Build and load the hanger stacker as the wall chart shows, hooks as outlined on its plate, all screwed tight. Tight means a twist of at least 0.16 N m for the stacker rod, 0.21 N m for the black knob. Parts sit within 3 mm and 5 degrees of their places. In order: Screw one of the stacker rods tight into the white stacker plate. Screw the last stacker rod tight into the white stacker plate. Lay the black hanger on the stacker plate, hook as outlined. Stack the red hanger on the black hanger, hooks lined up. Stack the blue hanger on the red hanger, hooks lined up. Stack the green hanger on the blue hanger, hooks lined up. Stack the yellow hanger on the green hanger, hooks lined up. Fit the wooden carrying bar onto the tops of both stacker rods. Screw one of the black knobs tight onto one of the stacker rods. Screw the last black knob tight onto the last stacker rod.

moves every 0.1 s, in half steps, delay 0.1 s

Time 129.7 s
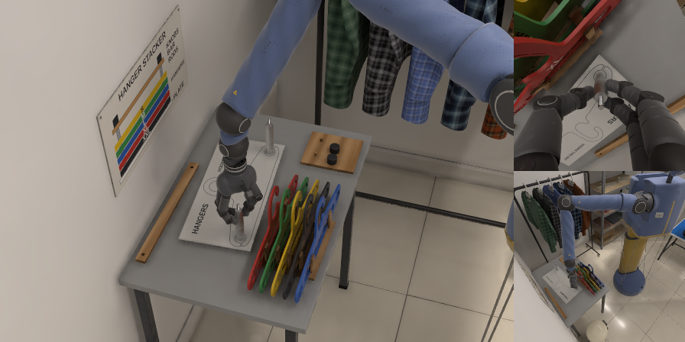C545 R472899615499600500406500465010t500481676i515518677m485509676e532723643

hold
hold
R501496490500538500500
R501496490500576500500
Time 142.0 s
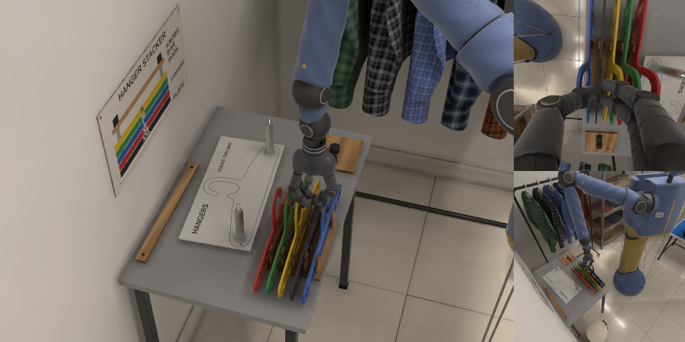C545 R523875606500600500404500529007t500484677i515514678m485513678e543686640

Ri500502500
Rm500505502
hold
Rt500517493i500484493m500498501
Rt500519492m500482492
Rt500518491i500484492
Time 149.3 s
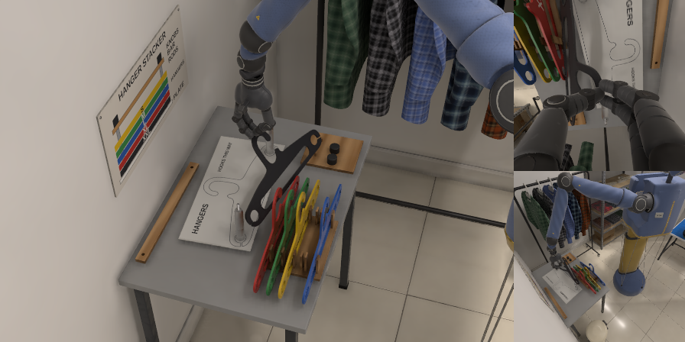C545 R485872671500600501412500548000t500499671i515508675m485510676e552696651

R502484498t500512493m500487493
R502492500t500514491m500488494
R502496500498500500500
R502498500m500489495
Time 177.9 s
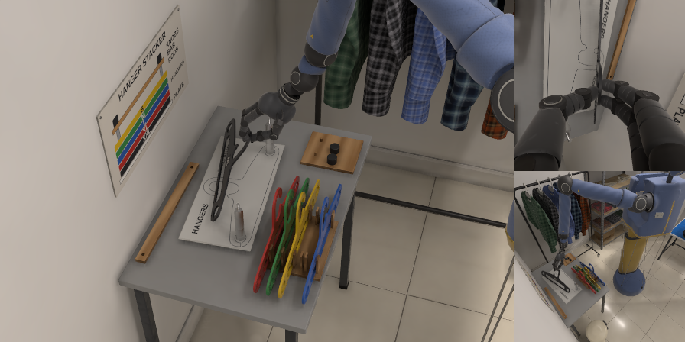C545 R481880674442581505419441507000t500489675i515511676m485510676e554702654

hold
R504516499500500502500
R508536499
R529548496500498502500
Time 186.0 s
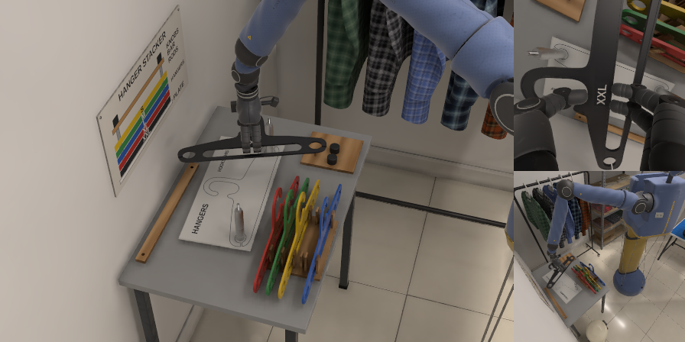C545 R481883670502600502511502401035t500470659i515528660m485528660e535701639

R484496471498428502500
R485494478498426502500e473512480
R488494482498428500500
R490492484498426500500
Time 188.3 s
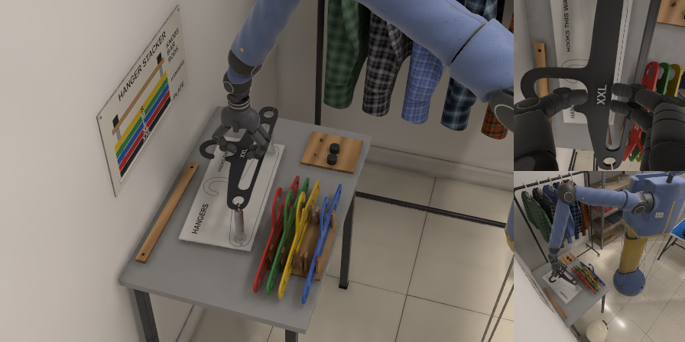C545 R475885661500600500597500476035t500470659i515528660m485528660e524701629

R502524498
R502532498
R502532500
R502532500
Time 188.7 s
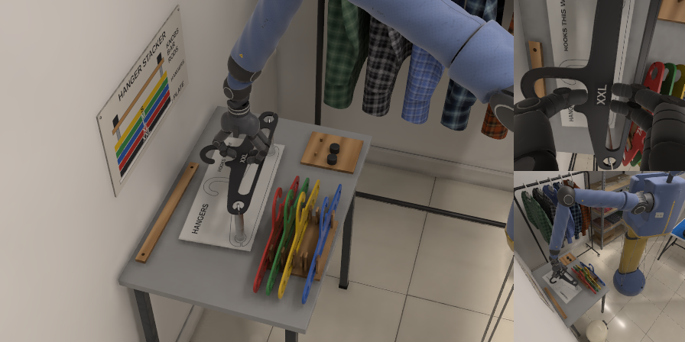C545 R475891661500600500597500476035t500470659i515528660m485528660e524705631

R502534498
R504550499
R504568501
R504582499
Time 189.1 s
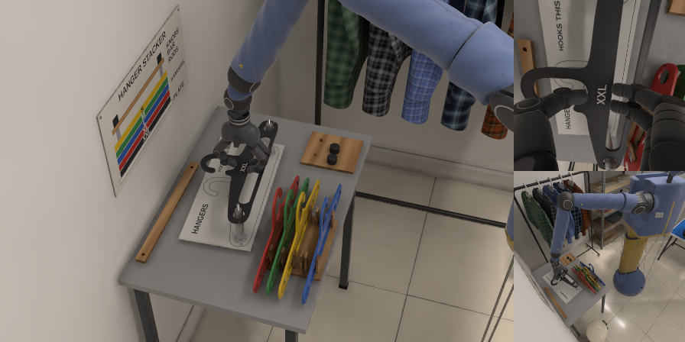C545 R474901661500600500597500476035t500470659i515528660m485528660e525714634

R502580498
R504570501
R504552501
R504534499
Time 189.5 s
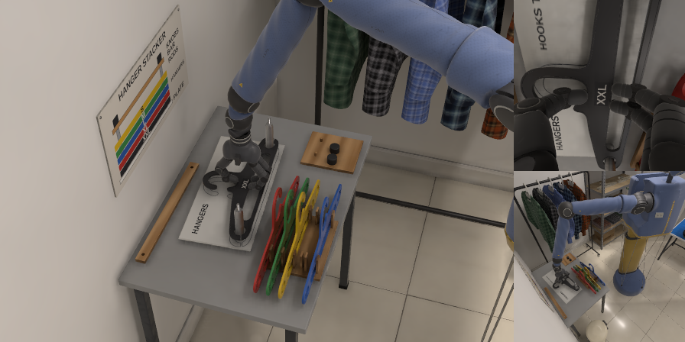C545 R475918661500600499597499476035t500470659i515528660m485528660e527732640

R503520496
R504508499
hold
R502496500
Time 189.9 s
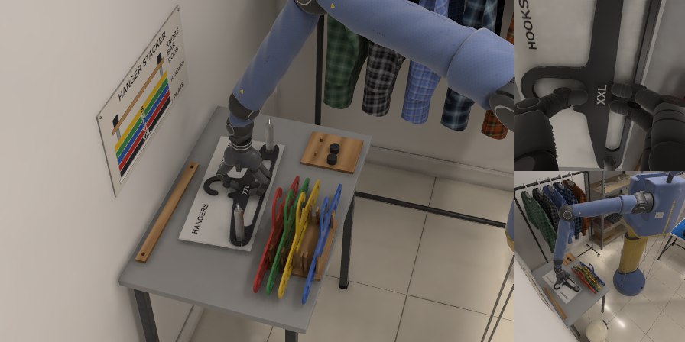C545 R475923661500600500597500476035t500470659i515528660m485528660e529739642

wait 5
R502494498
hold
hold
Rt500507496
hold
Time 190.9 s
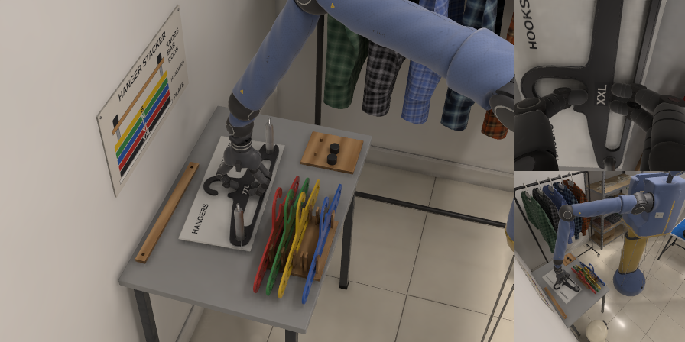C545 R475923661500600500597500476035t500470659i515528660m485528660e529739642

Rt500505498i500496499m500496499
Rt500502500i500499500m500499500
Rt500499500i500501500m500501500
Rt500497500i500502500m500502500
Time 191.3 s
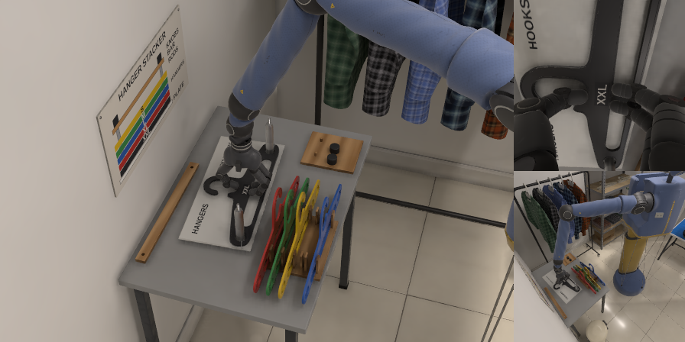C545 R475923661500600500597500476035t500471659i515528660m485528661e529739642

Rt500496500i500504500m500504500
Rt500495500i500506500m500505500
Ri500504500
hold
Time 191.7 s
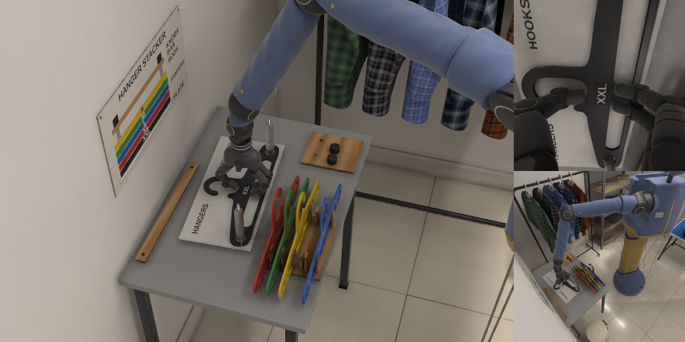C545 R475923661500600500597500476044t500466659i515533660m485532661e529739642

R502492500
R502476500
R502460500
R504454501
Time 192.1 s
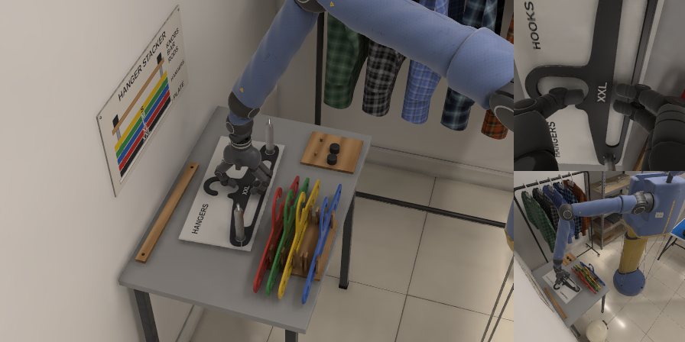C545 R474920661500600500597500476046t500465659i515534660m485534661e528737641

R504460499
R504476499
hold
R504498501
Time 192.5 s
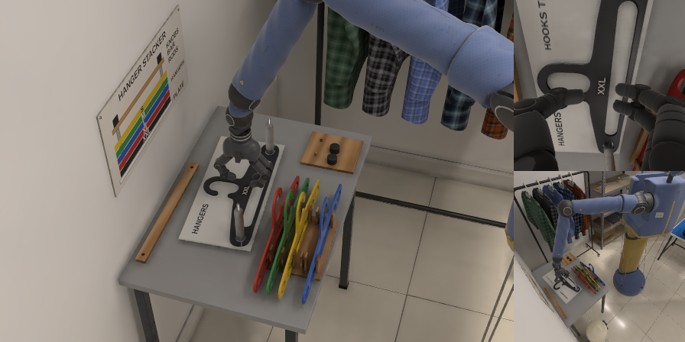C545 R475914661500600500597500476046t500465659i515534660m485534661e527729639

hold
Rt500505505i500492504m500492504
Rt500513505
R502496498t500512504i500492503m500492503
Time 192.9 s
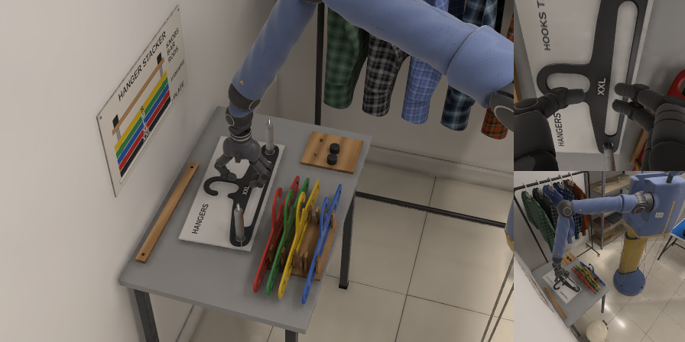C545 R475914661500600500597500476041t500467662i515530663m485530663e527729639

Rt500515501i500492503m500492503
Rt500516500i500492503m500492503
Rt500517499i500492503m500492503
Rt500511499i500492502m500492502
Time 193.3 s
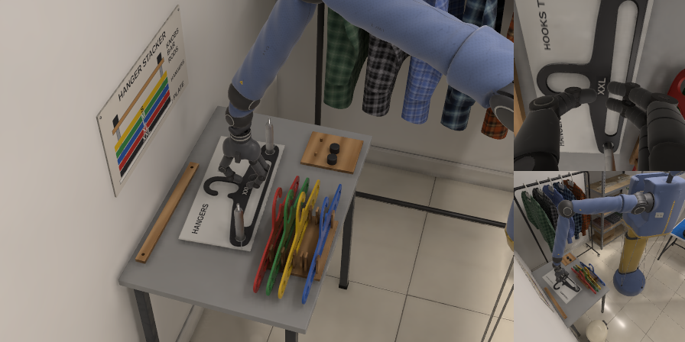C545 R474914661500600500597500476011t500487664i515521667m485521667e527729639

Rt500505501i500492502m500492502
Rt500501502i500492502m500492502
Ri500492501m500492501
Rt500499502i500495502m500495502
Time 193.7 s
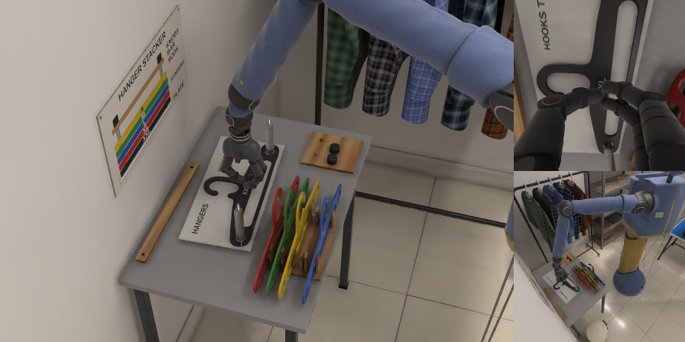C545 R474914661500600500597500476000t500494665i515512670m485512670e527729639

Rt500499502i500498503m500498503
Rt500498503i500501503m500501503
R504494499500502502500t500496505i500503504m500503504
R507488491505514509500t500495506i500504504m500504504
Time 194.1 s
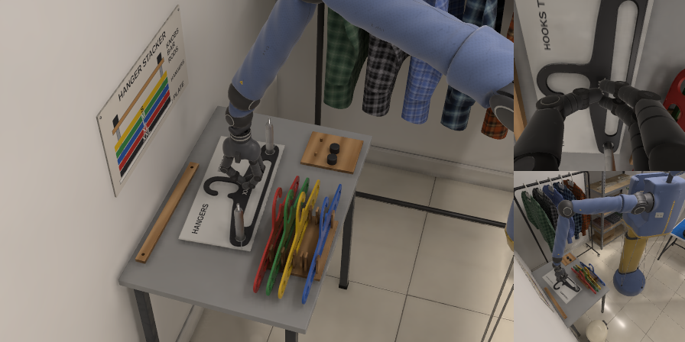C545 R474914661500600500597500475000t500493669i515510673m485510674e527729639

R511480483512530518500t500494506i500504504m500504504
R514472474515548524500t500494504
R517464466514562528500
R519460466508566529500t500498501
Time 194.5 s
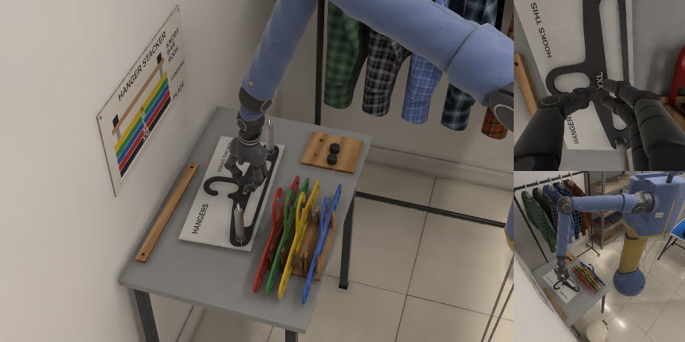C545 R476910657487599510586516451007t500485676i515514678m485514678e526722637

R519458466502566529500e501470494
R519454466496568528500
R523450469492570527500
R523444469488568529500
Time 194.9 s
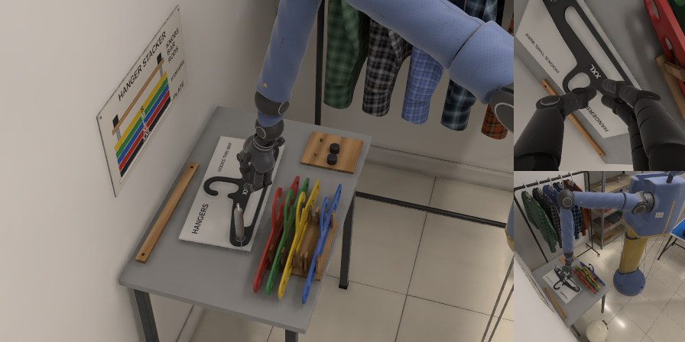C545 R480901650474595520547530417008t500484676i515514678m485514678e526712635

R525442469486566528500
R525438469480566525500
R525436469476566523500
R525434469475566521500
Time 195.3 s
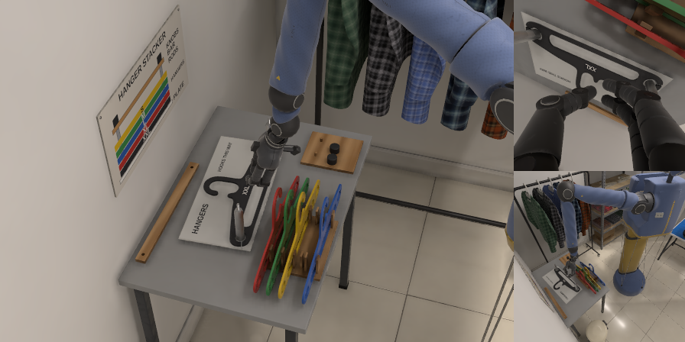C545 R484889644467591523495522403008t500484676i515514678m485514678e529701634

R527436470473566518500
R525438467471566516500
R525442465470566514500
R524446463468566509500e526458500
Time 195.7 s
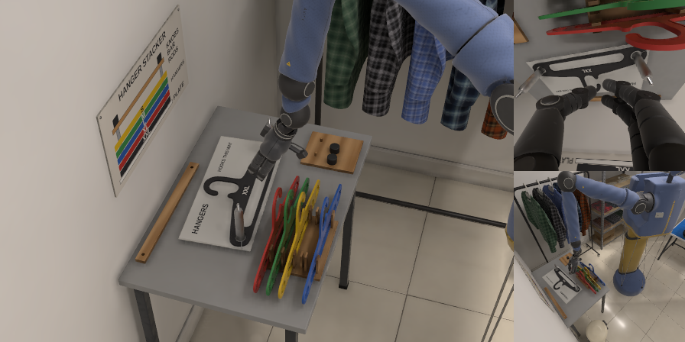C545 R489875637465591521447500415008t500484676i515514678m485514678e535688634

R522452461467566505500e526462500
R521460457469566502500e524472503
R519466454470568498500e523480507
R517474454471568494500e519488509
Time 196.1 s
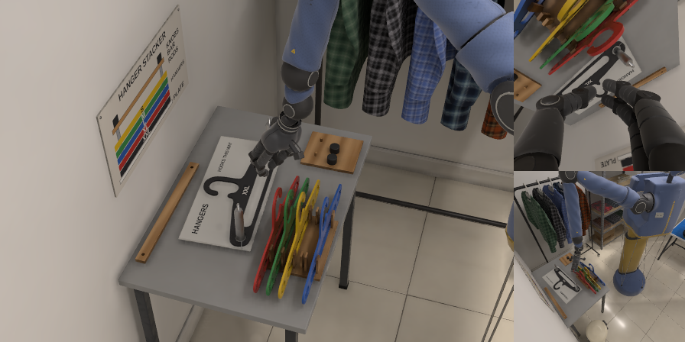C545 R494866628471594515414481453008t500484676i515514678m485514678e542679634

R515480454471568490500e513498510
R513484453474568484500
R513488453477566478500
R512500461481554477500
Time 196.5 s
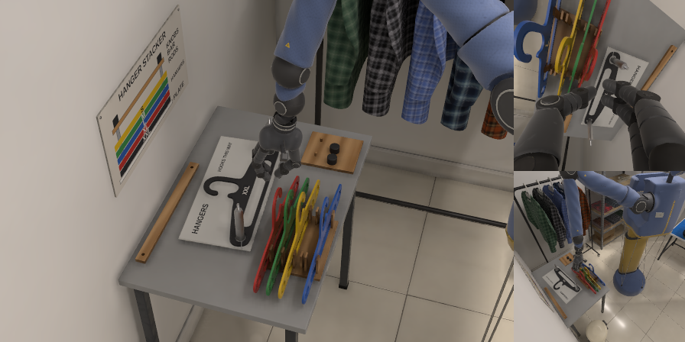C545 R497863618486599507401485504008t500484676i515514678m485514678e545676636

R508512471485540480500
R504524484492522487500
R503530492497510493500
R503520496
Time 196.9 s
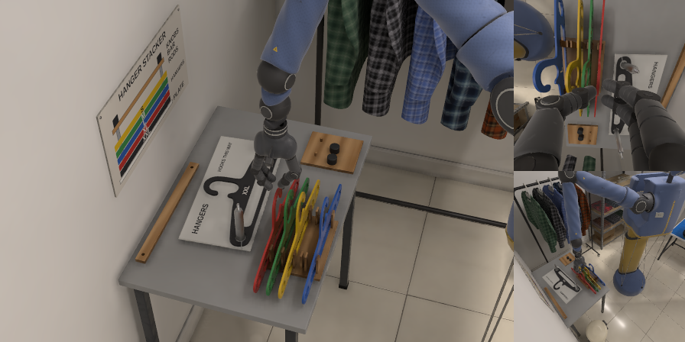C545 R499867613499600500404499529008t500484676i515514678m485514678e544681638

R504508499
hold
hold
hold
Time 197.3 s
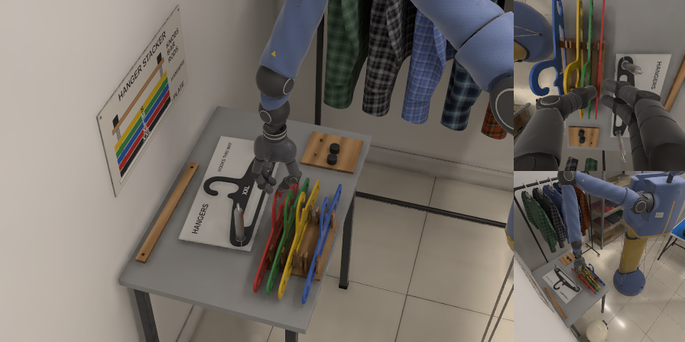C545 R499869612500600500405500530008t500484676i515514678m485514678e543685639

hold
hold
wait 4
R502500500
R502506500498500500500
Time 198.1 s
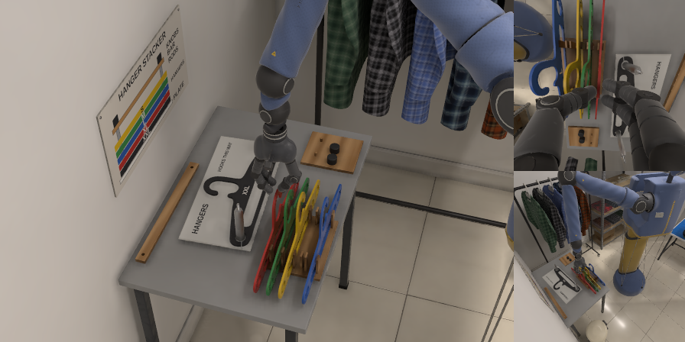C545 R499869612500600500405500530008t500484676i515514678m485514678e543685639

R504508503
R504508503
R504508503
R506508503
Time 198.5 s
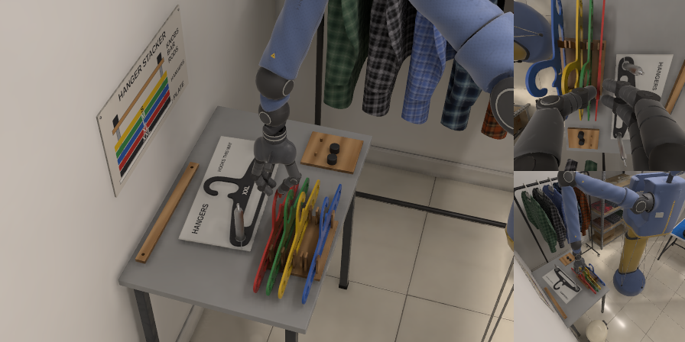C545 R499871613500600499405500530008t500484676i515514678m485514678e542686639

R506508503
R504508501
R502508500
R504508501
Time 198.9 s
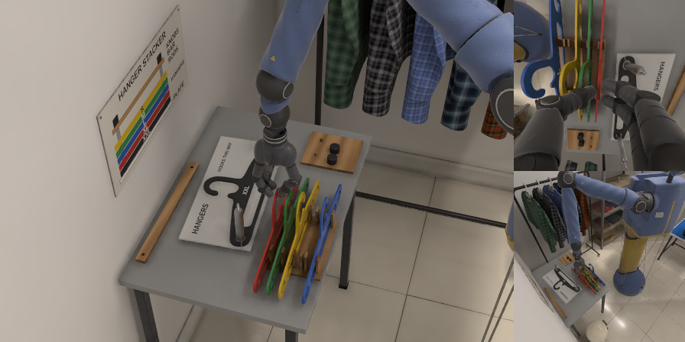C545 R499874613500600499405500530008t500484676i515514678m485514678e541688640

R504510499
R502508498
R502504498
hold
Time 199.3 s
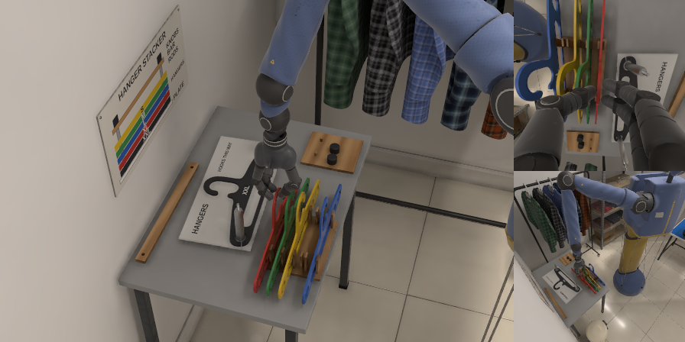C545 R499876613500600499405500530008t500484676i515514678m485514678e541691640

hold
hold
Rt500519492i500486493m500486493
Rt500524488
Rt500523489i500485493m500485493
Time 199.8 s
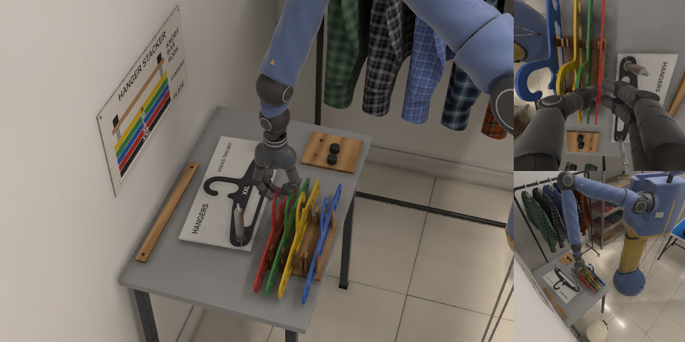C545 R499876613500600499405500530000t500489675i515511676m485511677e540691640

Rt500523488i500482491m500482491
hold
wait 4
R504478501
R502458500
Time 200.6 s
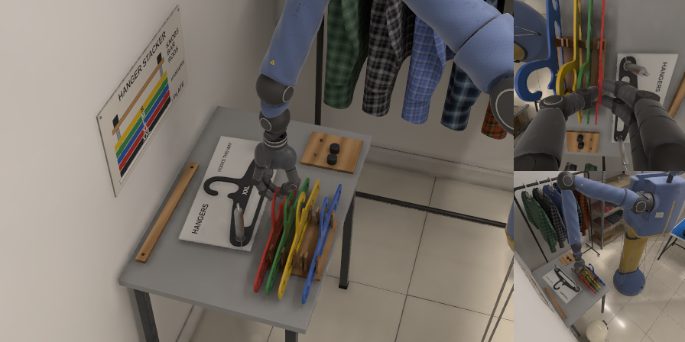C545 R499876613500600499405500530000t500490674i515512676m485512676e540691640

R502444500
R506436503e516454486
R509420520e527436482
R516412541
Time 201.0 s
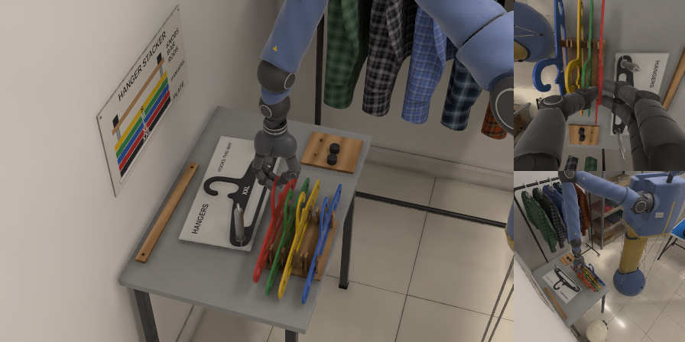C545 R499864614500600500405500530000t500490674i515512676m485512676e544681638

R525426574
R536448600
R540468613
R539476619
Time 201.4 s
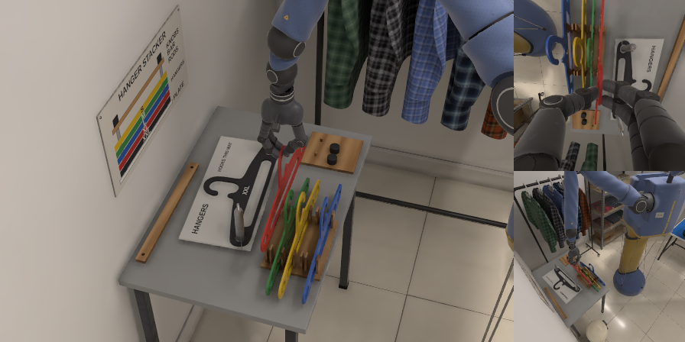C545 R505851631500600499405500530000t500490674i515512676m485512676e554666636

R541484617e517492507
R542484615e513498506
R542482615e513502510
R542480615
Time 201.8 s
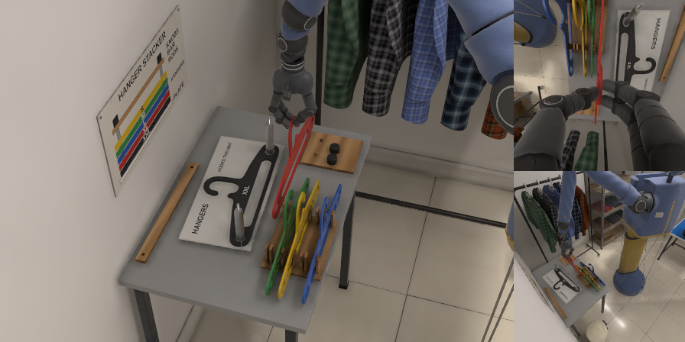C545 R513848657500600499405500530000t500490674i515512676m485512676e561662637

R540476615504502501500
R529470605506502503500
R481460562518500515500
R430460510530498529500
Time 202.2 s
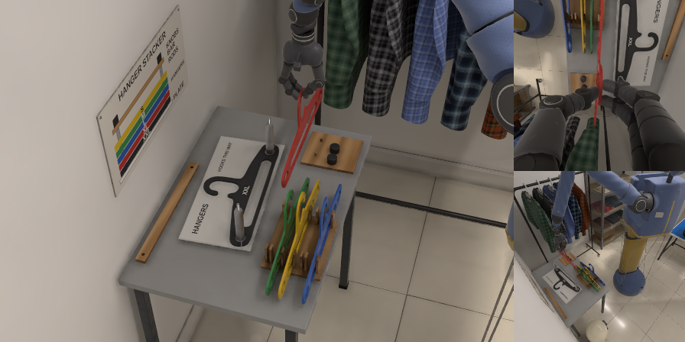C545 R518842681498600502405497531000t500490674i515512676m485512676e566660639

R399476475531490539500e498500500
R388502465522478542500e491530519
R394540466512472540500e485568544
R405570472504472539500e481596558
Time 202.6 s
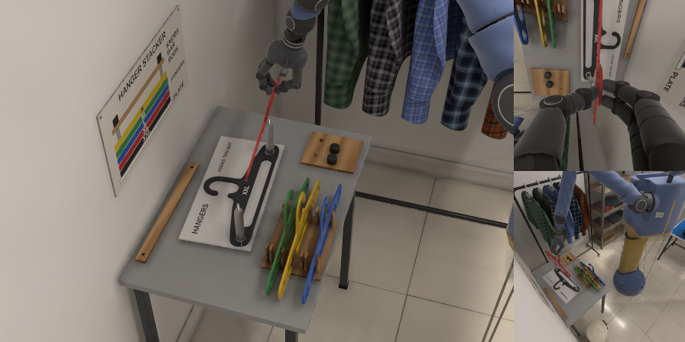C545 R497840677470594517407467518000t500490674i515512676m485512676e568658639

R429592477497476534500e471616560
R447606476493480531500e463630557
R465610477492484527500e457636548
R477608478491488521500e450636535
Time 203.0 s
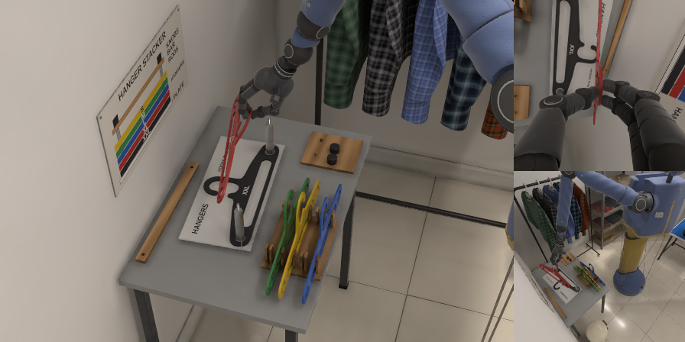C545 R482860673448585508415448505000t500490674i515512676m485512676e563679650

R488588482494494513500
R496560489
R499530492
R503510496500498502500
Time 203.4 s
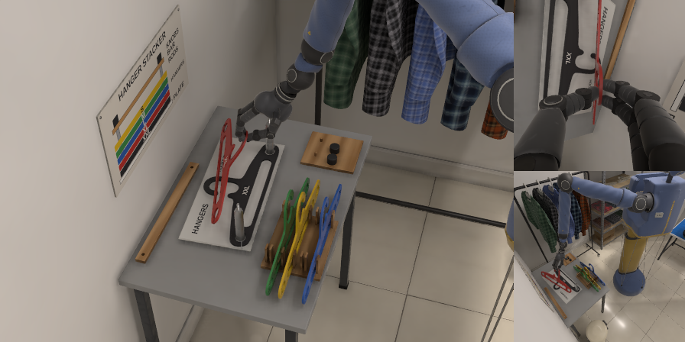C545 R479877671442581503419442503000t500490674i515512676m485512676e555699654

hold
hold
R500498498
hold
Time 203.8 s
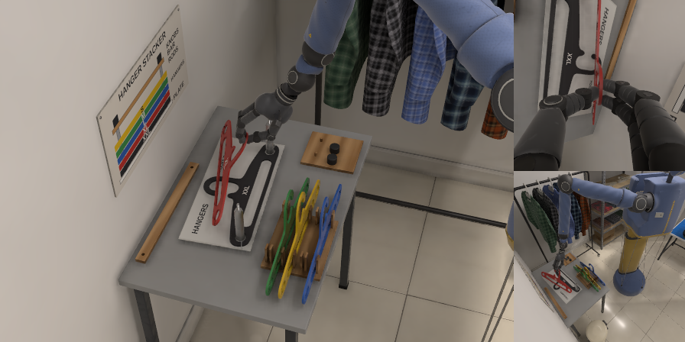C545 R479878671441581502419441503000t500490674i515512676m485512676e555701654

hold
hold
hold
R501494496
hold
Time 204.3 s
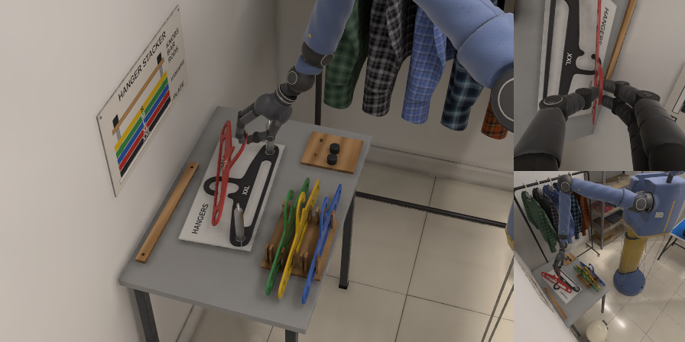C545 R479878670441581502419441503000t500490674i515512676m485512676e554701654

R502496498
hold
hold
R502516498
R508536499500500502500
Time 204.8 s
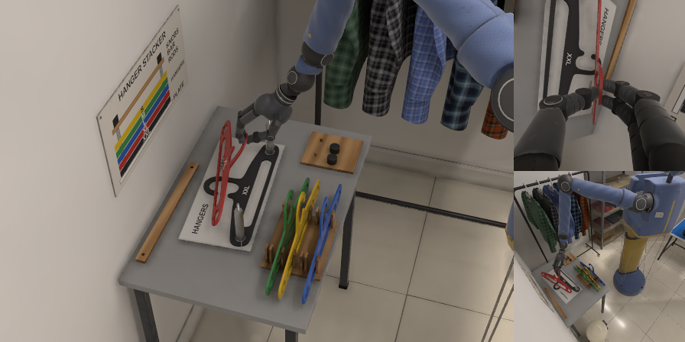C545 R479878670441581502419441503000t500490674i515512676m485512676e555701654

R531546498
R555548500501502504500
R565556495501502506500
R559560495501500508500
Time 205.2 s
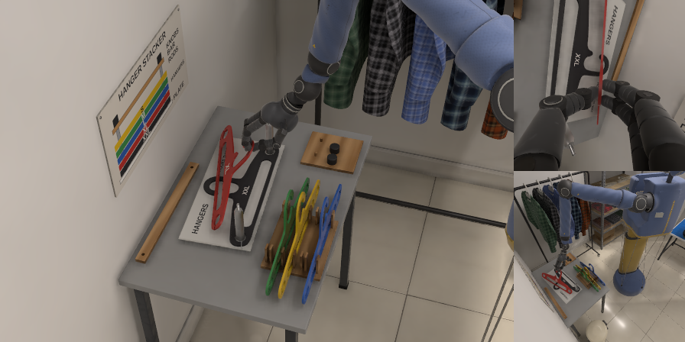C545 R485887670440580502420440503000t500490675i515511676m485512676e551709655

R551568495501500508500
R545572497501500508500
R535570497501500506500
R525564498499500504500
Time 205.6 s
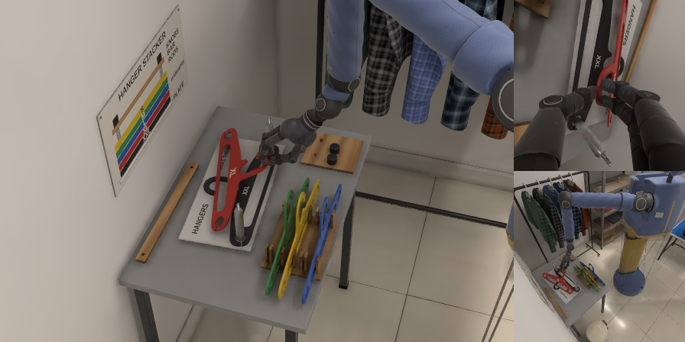C545 R495901670435576502424435503001t500487676i515511675m485511676e543727653

R519556497500500502500
R515550496
R510530498500500498500
Ri500484493
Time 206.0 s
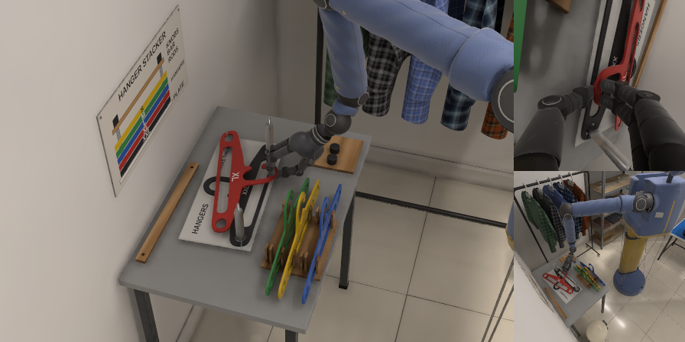C545 R499913670432573502427432503005t500483678i515510675m485511675e538743649

Rm500484493
hold
Rt500511492i500507500m500506500
R502500498t500475498i500532503m500532503
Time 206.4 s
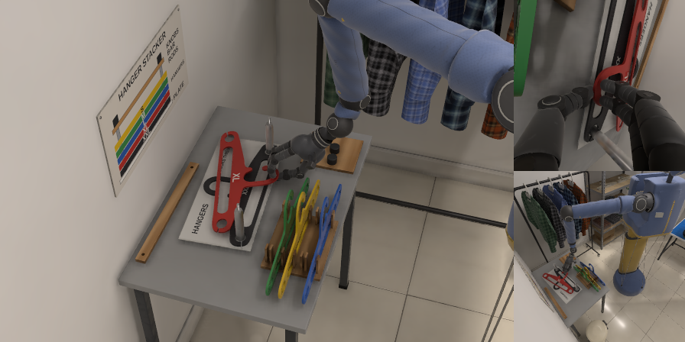C545 R500915670431572502428431503006t500482678i515511675m485511675e537746649

R502496498t500478498i500528503m500528503
R508488499t500482500i500519502m500518502
R517484496501500496500i500505500m500505500
R521476497501500496500t500500499
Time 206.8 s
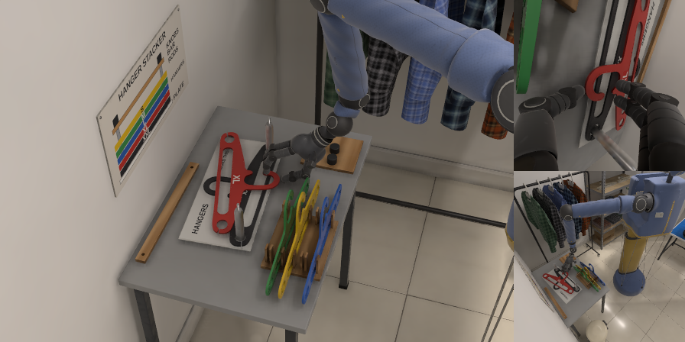C545 R501914670433574502426433503053t500463676i515538678m485538678e538744649

R514470498499500492500t500493495i500505495m500505495
R491470507499498478500t500497490i500497483m500497483
R462476513497496463500t500502485e519414509
R437490515497496455500t500505495i500502501m500502501e514434504
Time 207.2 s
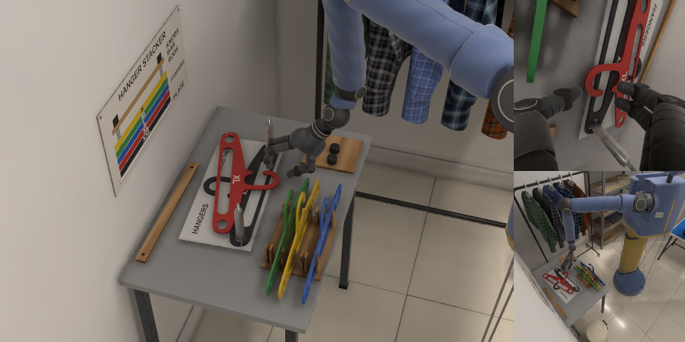C545 R501909670441581502419441502053t500460668i515536666m485536667e541734651

R419504512499498451500t500497501i500500497m500500497
R406508504499500451500t500498500
R406508496499502451500t500500495
R406504492501504452500t500502498i500499500m500499500
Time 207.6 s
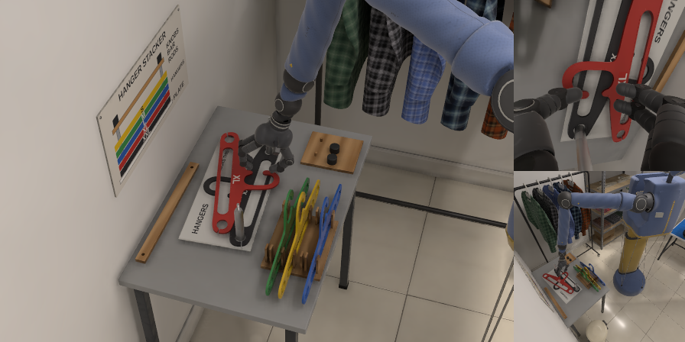C545 R485911672471596499404471502051t500461664i515535661m485535662e542723652

R412502493500504456500t500501499i500501500m500501500
R438506493501502468500t500501501i500499500m500499500
R468516495501502482500t500503500i500497498m500497498
R490514497t500501497i500500499m500500499
